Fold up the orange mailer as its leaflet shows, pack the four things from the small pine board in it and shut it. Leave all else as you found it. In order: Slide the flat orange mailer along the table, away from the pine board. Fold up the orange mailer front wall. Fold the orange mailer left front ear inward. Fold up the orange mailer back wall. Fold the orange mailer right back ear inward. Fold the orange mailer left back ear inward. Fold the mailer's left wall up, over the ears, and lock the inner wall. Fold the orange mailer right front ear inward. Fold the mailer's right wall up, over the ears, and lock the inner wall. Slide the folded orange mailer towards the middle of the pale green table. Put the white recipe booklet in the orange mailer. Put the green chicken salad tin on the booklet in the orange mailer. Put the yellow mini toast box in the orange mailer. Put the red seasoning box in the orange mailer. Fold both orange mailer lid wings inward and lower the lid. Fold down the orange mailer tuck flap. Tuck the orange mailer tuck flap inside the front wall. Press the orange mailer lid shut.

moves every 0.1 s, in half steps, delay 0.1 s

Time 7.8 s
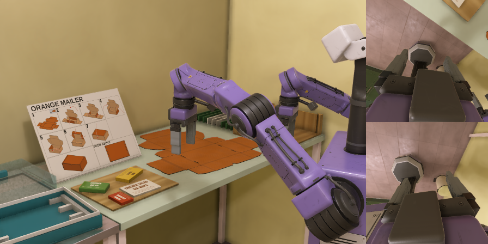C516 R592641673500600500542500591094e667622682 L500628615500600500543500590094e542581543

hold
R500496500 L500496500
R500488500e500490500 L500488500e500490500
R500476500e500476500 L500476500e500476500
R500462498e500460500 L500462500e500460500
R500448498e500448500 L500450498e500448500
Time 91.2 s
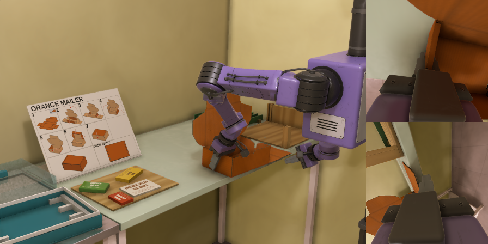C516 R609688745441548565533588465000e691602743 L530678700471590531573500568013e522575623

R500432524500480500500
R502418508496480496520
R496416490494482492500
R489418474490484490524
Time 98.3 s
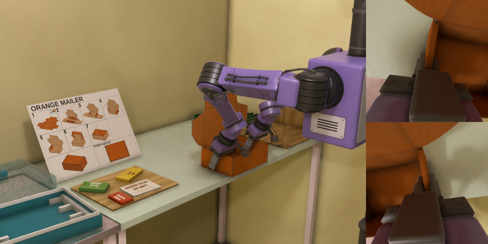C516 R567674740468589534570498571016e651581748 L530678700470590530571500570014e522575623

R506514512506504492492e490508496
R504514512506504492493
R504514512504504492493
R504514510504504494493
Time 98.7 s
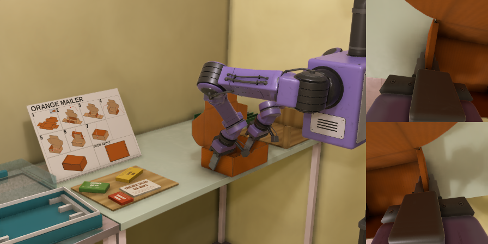C516 R568674740470589535570496571014e651581748 L530678700470590530571500570014e522575623

hold
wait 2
R504514512504506494510
hold
R500510508504504494490
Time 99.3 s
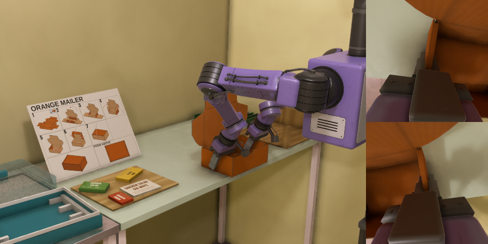C516 R568675741470589535571496571023e651582748 L530678700470590531572500570014e522575623

R498506502504502498491
R500508504
R500514502502500498497
R500518502
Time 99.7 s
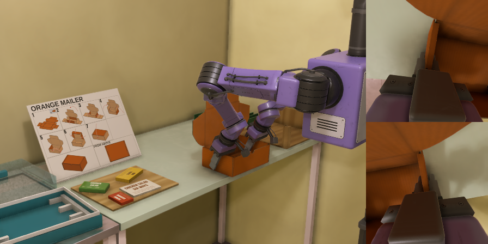C516 R568676741472589537571494570016e649582747 L530678701470590532573500569013e522575623

R502522502
R502528504500502498509
R502532504
R502534504502502498507
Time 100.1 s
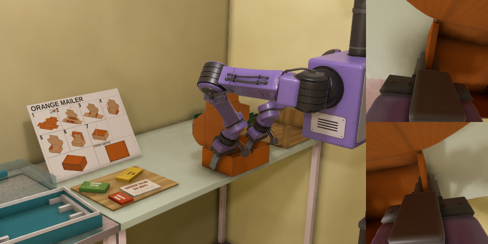C516 R568677741472589536571494570016e649583747 L530678701470590531573500569013e522575623

hold
R502530504502500498510
R502528504504500498507
hold
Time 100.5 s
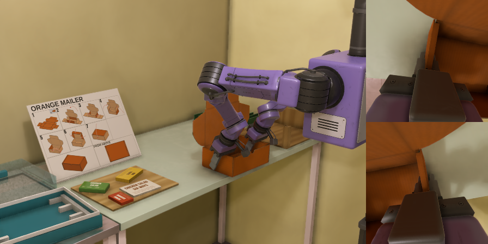C516 R568678741472589536572494569018e649583747 L530678701470590531572500569013e522575623

R500526506
R500526506504500502500
hold
R498524506504500504500
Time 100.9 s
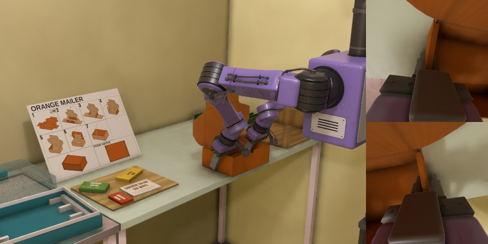C516 R568678741474590535572493569026e648583747 L530678700470590531572500569013e522575623

R496518502500500510500
R492512500496500514486
R492512500494500514500
hold
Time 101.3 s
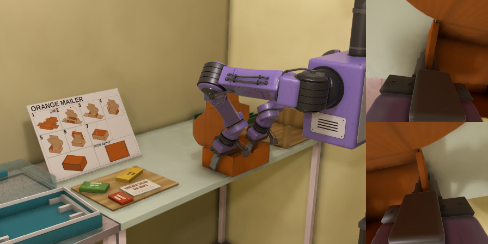C516 R568678741473590534572495570015e649583747 L530678700470590531572500569013e522575623

hold
R496512502504500504494
hold
hold
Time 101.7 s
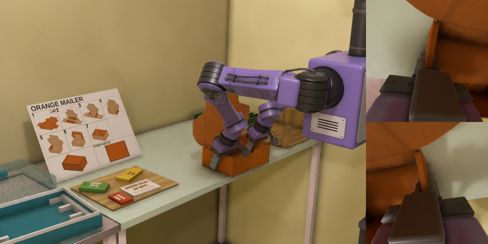C516 R568678741470590531572500569013e651584748 L530678700470590531572500569013e522575623

hold
R496506504 L494506500
R496500504 L494502500
R490498508504498504500 L490500504
R484498514 L486500508504500502500
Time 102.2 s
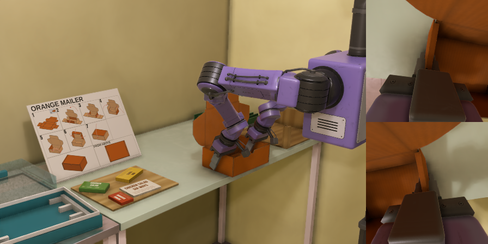C516 R568678741470590531572500570013e651584748 L530678700469590532572500569013e522575623

R480500518 L482502510
R480500520502496502500 L482502512502500500500
R480502520 L482502512502500500500
R480502520502496502500 L482502512502500500500
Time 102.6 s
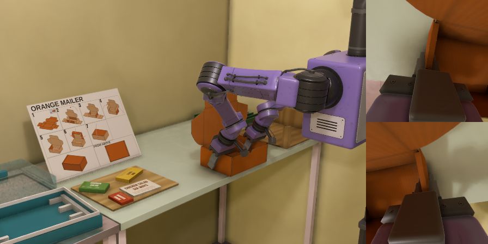C516 R566678742469590532571500570013e650584748 L529678702468589532571500570013e522575624

R478502520 L482502512502498500500
R480502520502496502500 L484504512
R484502516 L488504510
L492504506
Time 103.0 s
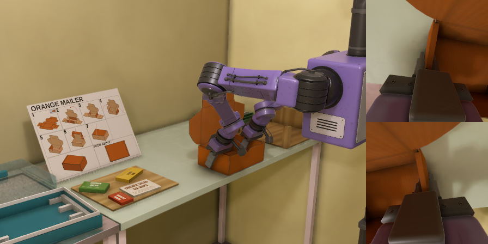C516 R562677745468589531570500572013e649584747 L526677704468589532570500571013e523576625

hold
hold
hold
B501500500
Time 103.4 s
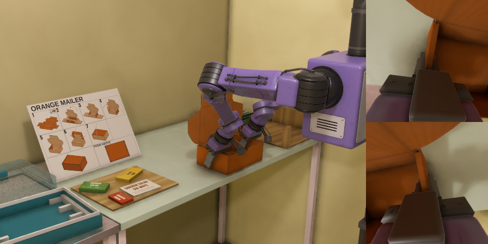C516 R562677746468589531569500572013e648584747 L525677705467589531570500572013e523576625

B509500500
B523500500
B540500500
L494506504498502498500 B552500500
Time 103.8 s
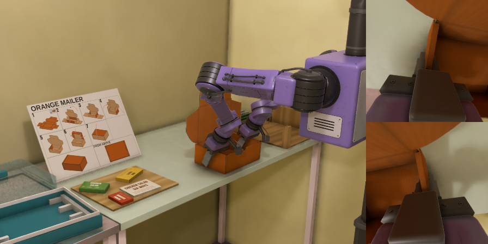C516 R559677748467589532569500572013e645584749 L523677707467589532570500572013e521576627

B558500500
L496504502 B556500500
B548500500
B534500500
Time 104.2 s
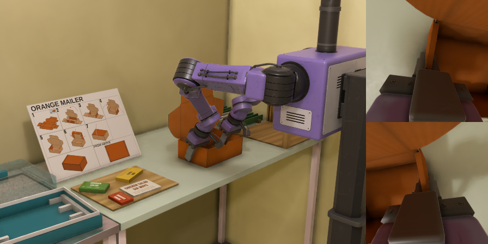C516 R541678765468590530569500572013e630584764 L504678724468590531570500572013e505576642

B517500500
hold
hold
hold
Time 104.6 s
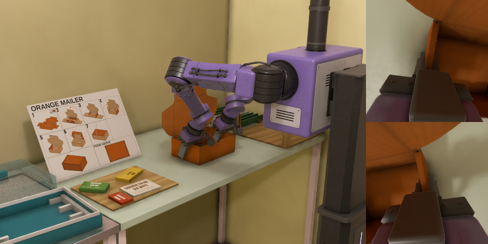C516 R536678770468590531569500572013e623584771 L500677728468589531570500572013e498576649

hold
hold
R498504502500500500500 L498504502500500500500
R498506502502500502515 L498506502502500502515
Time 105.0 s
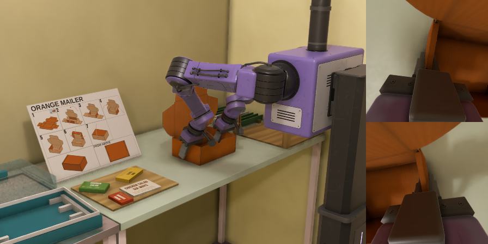C516 R536678770468590531569500572013e623584770 L500678728468589531570500572013e498576648

hold
hold
hold
R502500498 L502500498
R514466488 L512460490
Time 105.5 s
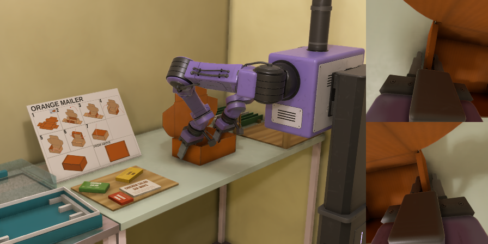C516 R536677770468589531569500572028e623584770 L500677728468589531570500572028e498576649

R528424475500500500503 L524414476500496500506
R539384467498504500500 L523376458502482494500
R547364467492512500500e564426517 L513368440502466486512
R548370481480530500500e564440513 L482400424499442474500
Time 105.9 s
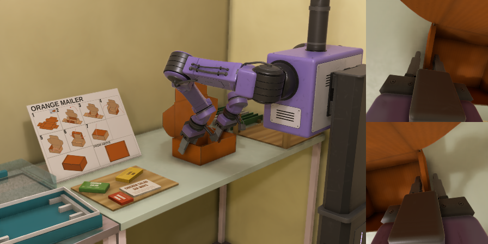C516 R539670768468589531570500572031e626578772 L502669726467589531568500573034e497569646

R540386503468550499500e558458509 L452442419499424464508
R532404521458566499500 L430476417499410458500
R527418531454574497503 L418494416499404456510
R525424536452578497500 L414502410499402456500
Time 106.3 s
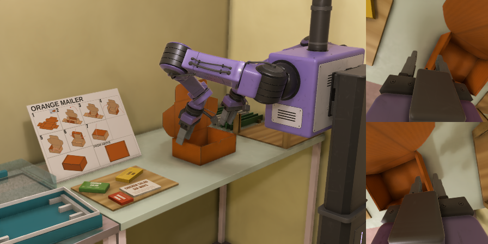C516 R546652766473593526582508556031e636571773 L498657715473594521540491591050e493562633

R525428536450578497505 L414506400499404458508
R525430538450578499500 L418516382499412464500e484530392
R523432538450578499500 L421526364497422470509e490530382
R521432538452578499500 L427536349496434478500e498528376
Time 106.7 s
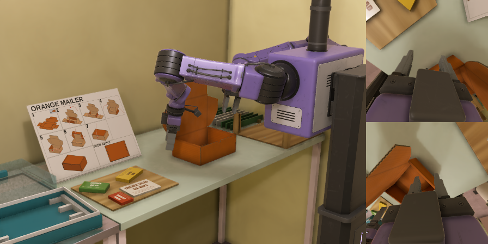C516 R549641772482598511597517516036e641568774 L485657700486598510489488599069e489566620

R521432538452578497500 L431540343494442484508
R523432538452578497500 L435542339494448486500
R525432540452578499504 L435544339494450488509
R523430540452578499500 L435544339494450488500
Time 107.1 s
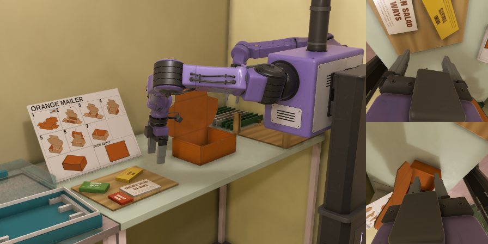C516 R552631777483598493595514472036e645568774 L474663678494600505457493590086e489570601

R523434538454574499500 L439542347494452490500
R515450528466556499500 L456530387494464492500
L475518432
R504488508
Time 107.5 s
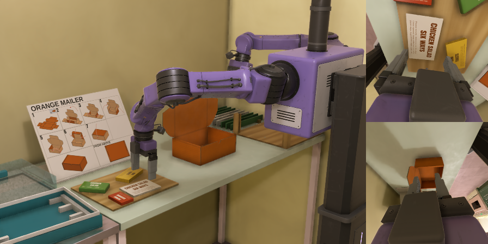C516 R556621783478595477577503436040e649567774 L464669655499600502436498577094e493573587

hold
hold
hold
hold
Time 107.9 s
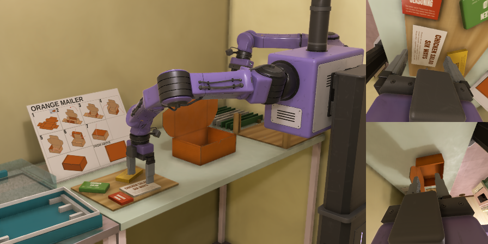C516 R556619784476594475573500432040e650567774 L463670652500600500433500574094e493573585

hold
hold
L500500500
R502500500 L502498498
R502500498
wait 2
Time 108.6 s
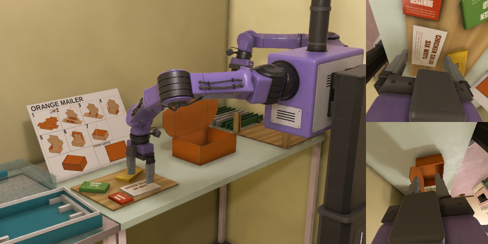C516 R556619784476594475573500432040e650567774 L463670651500600500433500574094e494573585

hold
hold
L498518496
L498534494
L498544494
